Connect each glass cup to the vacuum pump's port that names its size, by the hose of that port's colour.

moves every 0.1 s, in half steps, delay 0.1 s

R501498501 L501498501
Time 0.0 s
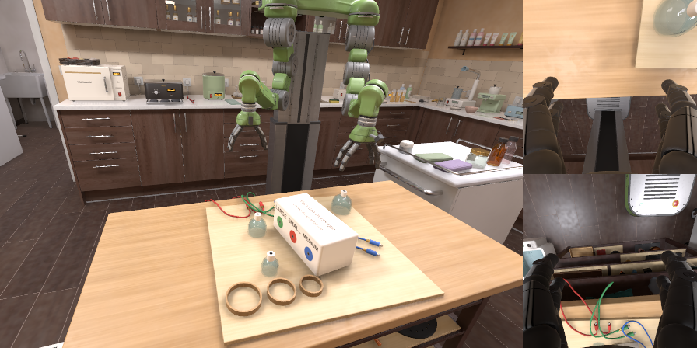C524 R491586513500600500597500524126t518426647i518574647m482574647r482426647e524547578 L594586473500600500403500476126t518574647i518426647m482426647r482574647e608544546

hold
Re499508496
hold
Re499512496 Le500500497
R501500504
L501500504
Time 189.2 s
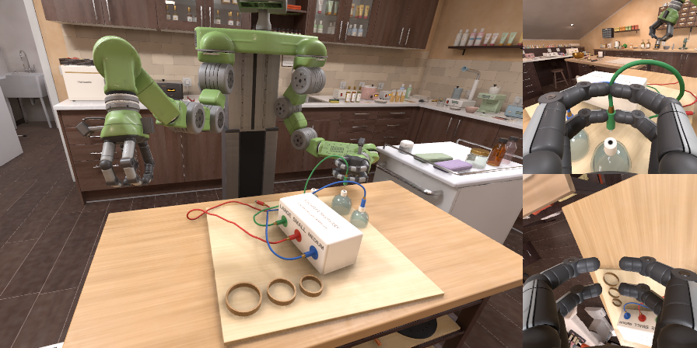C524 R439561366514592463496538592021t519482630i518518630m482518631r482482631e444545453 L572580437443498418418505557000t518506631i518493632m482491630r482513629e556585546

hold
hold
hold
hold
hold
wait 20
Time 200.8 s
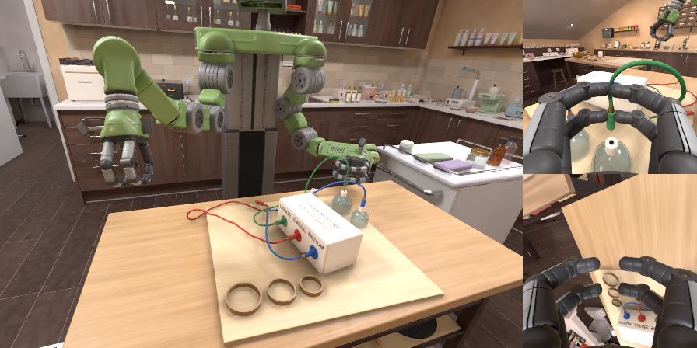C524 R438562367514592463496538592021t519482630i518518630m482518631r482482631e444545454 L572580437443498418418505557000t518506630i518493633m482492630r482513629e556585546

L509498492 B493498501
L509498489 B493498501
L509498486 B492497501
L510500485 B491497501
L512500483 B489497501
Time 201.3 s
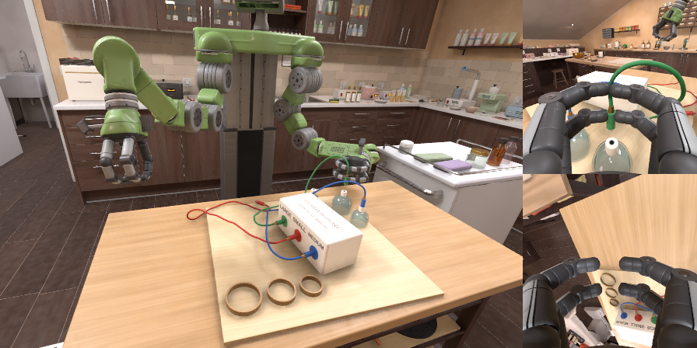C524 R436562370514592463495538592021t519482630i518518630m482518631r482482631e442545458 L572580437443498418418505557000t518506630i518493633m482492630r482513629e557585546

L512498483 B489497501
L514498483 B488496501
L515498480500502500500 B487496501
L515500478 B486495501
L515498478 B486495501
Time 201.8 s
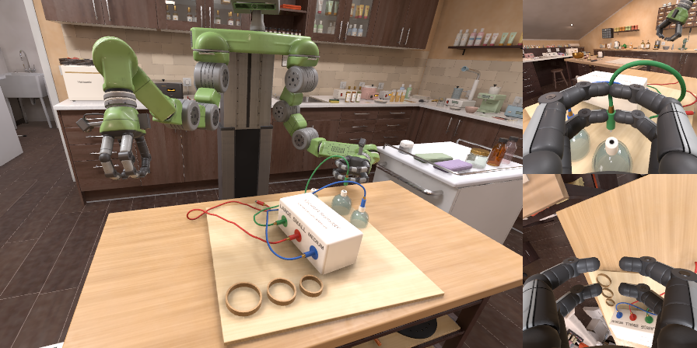C524 R433562376514592463495538592021t519482630i518518630m482518631r482482631e438545463 L572580437442498418418505558000t518506630i518493633m482492630r482513629e558585546

L516498476 B486495501
L517498475 B485496502
L517498475 B485495502
L519498476 B484495501
L517500475 B484495501
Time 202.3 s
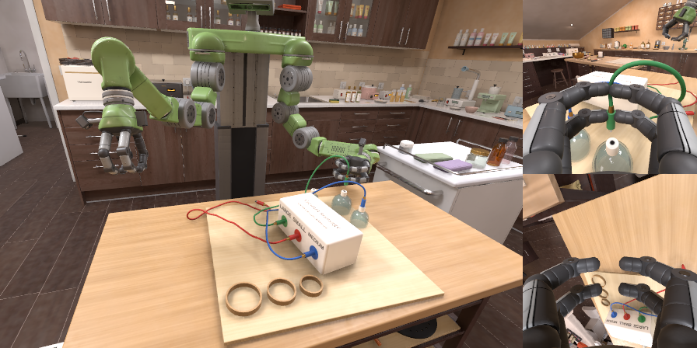C524 R429561382515592463494538592021t519482630i518518630m482518631r482482631e434545468 L572580437443498418418505557000t518506630i518493633m482492630r482513630e558584547

L518498472500500500500 B484495502
L519498474 B484495502
L519498474 B483495501
L517500475 B484495501
L517498475500500500500 B484494502
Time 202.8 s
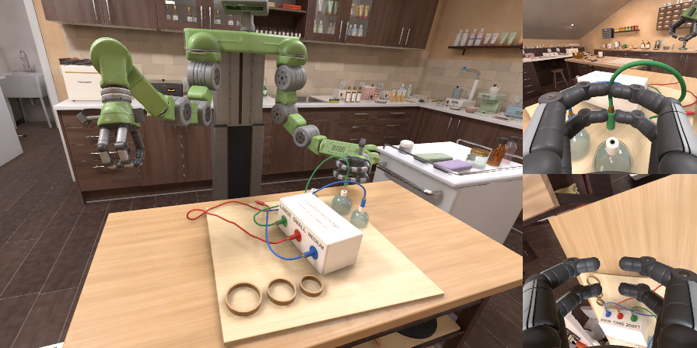C524 R424561390515592463494538592021t519482630i518518630m482518631r482482631e428545477 L572580437443498418418505557000t518506630i518493633m482492630r482513630e558581547

L517498475 B484495502
L516498473 B484495501
L516498476 B485495501
L517500478500500500500 B486495501
L516498476 B486496502
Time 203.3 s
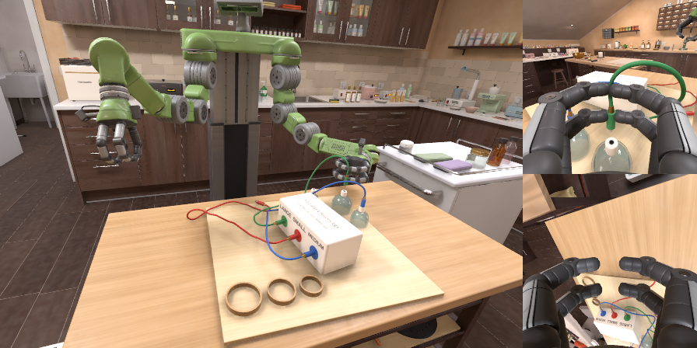C524 R420561396515592463493538592021t519482630i518518630m482518631r482482631e424545484 L572580437443498418418505557000t518506630i518493633m482492630r482513630e559578548

L515498478 B487496501
L515498480 B487496501
L513498482 B488496501
L512498483 B489496501
L510498485 B490497501
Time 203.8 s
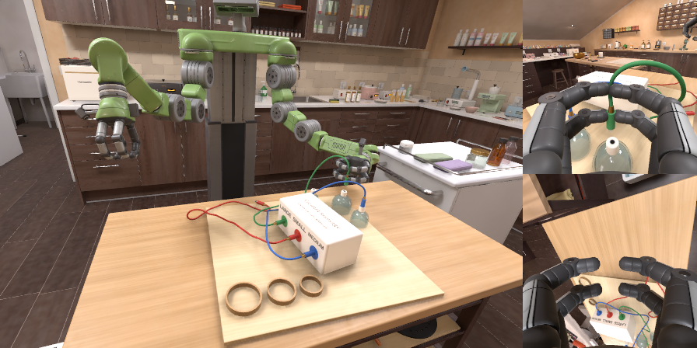C524 R417561401515592463493538592021t519482630i518518630m482518631r482482631e420545488 L573580437443498418418505557000t518506630i518493633m482492630r482513630e559575548

L510498485 B490497501
L510498487500500500500 B491497501
L509500489 B493497501
L507498490 B494498501
L506498492 B494499500
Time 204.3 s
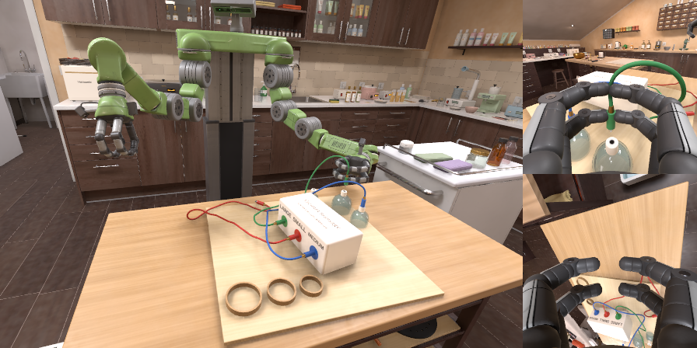C524 R414561405515592463493538592021t519482630i518518630m482518631r482482631e417545493 L573580437443498418418505557000t518506630i518493633m482492630r482513630e559572548

L504498496 B495499500
L504498499 B497499500
hold
hold
hold
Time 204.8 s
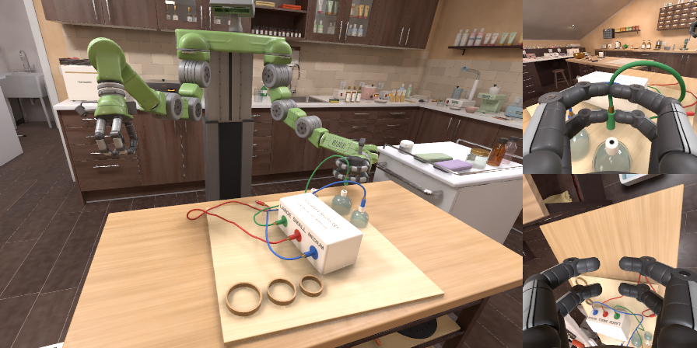C524 R413561407515592463493538592021t519482630i518518630m482518631r482482631e416545494 L572580437443498418418505556000t518506630i518493633m482492630r482513630e559571548

hold
L500498503
hold
hold
hold
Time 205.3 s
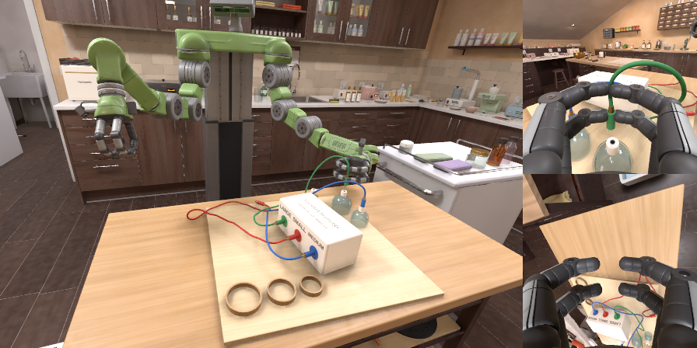C524 R414561406515592463493538592021t519482630i518518630m482518631r482482631e416545494 L573580437443498418418505556000t518506630i518493633m482492630r482513630e559571548

hold
hold
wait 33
L498498504500484500500
L498500504500470500500
L496498507500464500500
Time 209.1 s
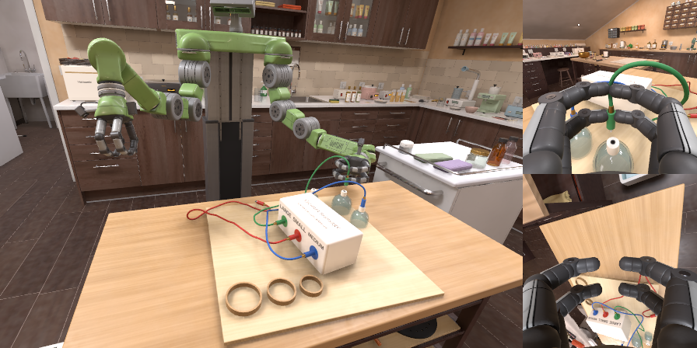C524 R414562406515592463493538592021t519482630i518518630m482518631r482482631e416545494 L573581436450498413413504550000t518506630i518493633m482491630r482513630e557573550

L496496504499464501500
L496498504499464501500
L498500504500464500500
L498500504500466500500
L498498504499466501500
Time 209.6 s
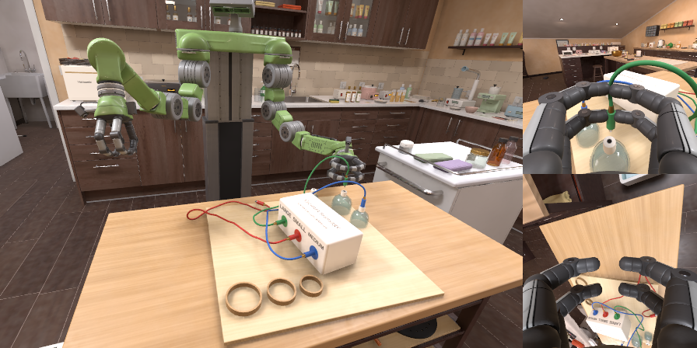C524 R413562406515592463493538592021t519482630i518518630m482518631r482482631e416545494 L573581437484498401401504516000t518506630i518493633m482491630r482513630e541582564

L498498504499464501500
L498498504500464500500
L498498504500464500500
L498498504500468500500
L501498504499480499500
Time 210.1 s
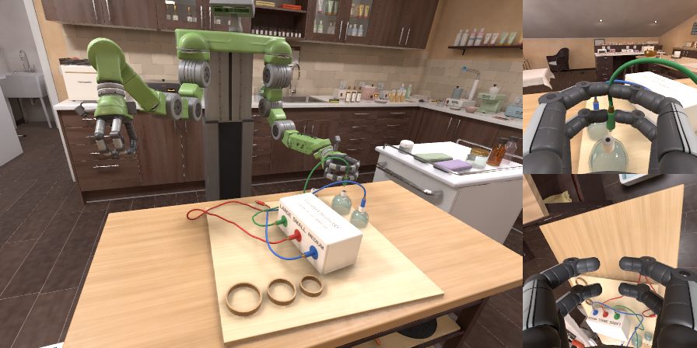C524 R413562406515592463493538592021t519482630i518518630m482518631r482482631e416545494 L573581437513498401401504487000t518506630i518493633m482491630r482512629e533582569

hold
L503500503499498501500
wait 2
L500498503
Lt501477479
hold
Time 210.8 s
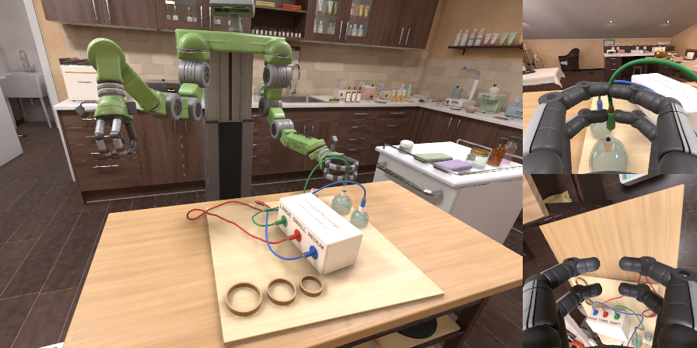C524 R413562406515592463493538592021t519482630i518518630m482518631r482482631e416545494 L573580437519498402402504481000t517506630i518493633m482491630r482512629e532581570

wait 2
Lt501476479i500536460
Lt501476478r500466470
Lm500535468
hold
Lm500535467
